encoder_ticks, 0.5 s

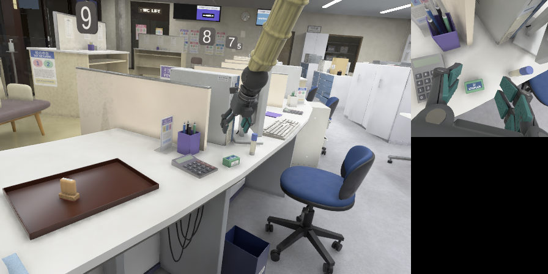R joints 138 5 -29 111 27 -4 3, 706 -581 160, 30 -37 -88, -78 -62 0, 75. Torso joints 563. Camera 474 377 441, 32 -89 -32, -93 -36 8
3615,2107,1721,3307,2357,2000,2083,75,563

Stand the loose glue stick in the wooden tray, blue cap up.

3586,2155,1629,3287,2390,1981,2131,75,563
